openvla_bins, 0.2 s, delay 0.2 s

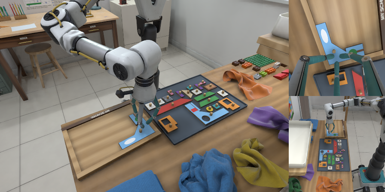R -3 106 671, -1 75 66, 23 -64 73, 18, tips 0 -15 199, 13 8 199, -13 7 199. Base. Camera 1288, -1 -77 -64

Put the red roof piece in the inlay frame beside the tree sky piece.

151 112 147 127 133 131 32 128 127 128 128 128 128 127 129 128 128 128 128
